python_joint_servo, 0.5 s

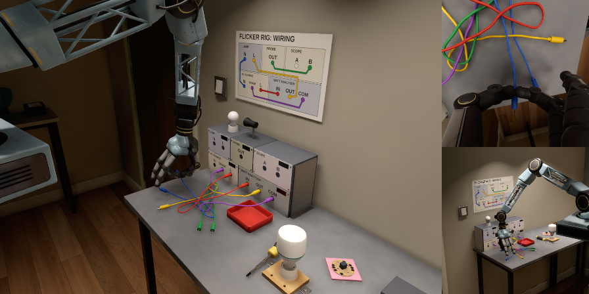R joints 16 65 32 98 -44 38 -117, 683 112 57, -14 6 -99, -91 38 15, 0, tips 0 -12 157, 30 97 176, 0 9 160, -30 95 176. Torso joints 679. Base. Camera -19 -688 620, 71 59 -38, 64 -77 -1
arm.servo_j([0.274, 1.138, 0.564, 1.713, -0.763, 0.663, -2.043])
arm.gripper.move(0.000)
arm.move_thumb(0.000, -0.012, 0.157)
arm.move_index(0.030, 0.097, 0.176)
arm.move_middle(0.000, 0.009, 0.160)
arm.move_ring(-0.030, 0.095, 0.176)
torso.move(0.679)
base.move(0.000, 0.000, 0.000)

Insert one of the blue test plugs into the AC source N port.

arm.servo_j([0.230, 1.089, 0.494, 1.697, -0.656, 0.587, -1.738])
arm.move_thumb(0.000, 0.001, 0.149)
arm.move_index(0.030, 0.100, 0.174)
arm.move_middle(0.000, -0.012, 0.146)
arm.move_ring(-0.030, 0.100, 0.174)
